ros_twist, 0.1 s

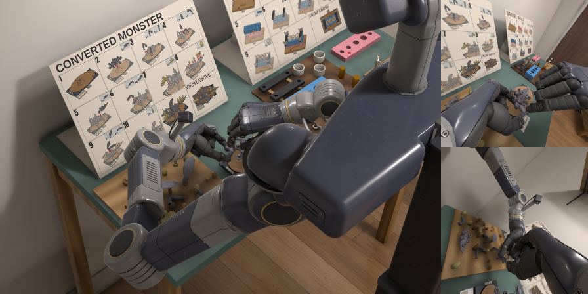R 402 -3 143, 39 24 -89, 48 77 42, 7, tips 15 31 124, 15 62 126, 7 44 74, -9 40 65, -21 39 59. L 431 11 107, -57 -59 -57, -78 62 13, 19, tips 15 -23 125, 15 -70 125, 7 -43 69, -10 -41 62, -21 -40 55. Base. Camera -402 787 1345, 50 -46 -73, -66 -75 1

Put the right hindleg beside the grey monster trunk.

right_twist: {linear: {x: 0.023, y: 0.006, z: -0.055}, angular: {x: -0.05, y: -0.15, z: 0.01}}
right_gripper: {position: 0.007}
right_thumb: {thumb_x: 0.000, thumb_y: 0.000, thumb_z: 0.000}
right_index: {index_x: 0.000, index_y: 0.000, index_z: 0.000}
right_middle: {middle_x: 0.000, middle_y: 0.000, middle_z: 0.000}
right_ring: {ring_x: 0.000, ring_y: 0.000, ring_z: 0.000}
right_little: {little_x: 0.000, little_y: 0.000, little_z: 0.000}
left_twist: {linear: {x: 0.000, y: 0.000, z: 0.000}, angular: {x: 0.00, y: 0.00, z: 0.00}}
left_gripper: {position: 0.004}
left_thumb: {thumb_x: 0.000, thumb_y: 0.000, thumb_z: 0.000}
left_index: {index_x: 0.000, index_y: 0.000, index_z: 0.000}
left_middle: {middle_x: 0.000, middle_y: 0.000, middle_z: 0.000}
left_ring: {ring_x: 0.000, ring_y: 0.000, ring_z: 0.000}
left_little: {little_x: 0.000, little_y: 0.000, little_z: 0.000}
cmd_vel: {linear: {x: 0.000, y: 0.000}, angular: {z: 0.00}}
